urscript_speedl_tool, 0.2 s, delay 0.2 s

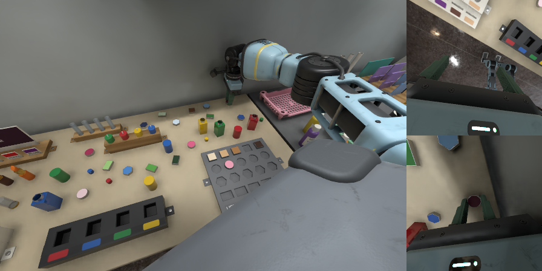R 124 462 609, -2 100 1, -16 -1 99, 29. L -422 282 -99, 0 100 0, 85 0 53, 110. Base. Head -32 50. Camera 1260, 0 77 64, 100 0 0

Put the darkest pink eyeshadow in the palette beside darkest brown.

speedl(in_tool([-0.001, -0.004, -0.140, 0.00, 0.00, 0.00]), a=5) # right
rq_move(193) # right
speedl(in_tool([0.000, 0.000, 0.000, 0.00, 0.00, 0.00]), a=5) # left
rq_move(0) # left
set_base([0.000, 0.000, 0.00])
set_head([0.00, 0.00])
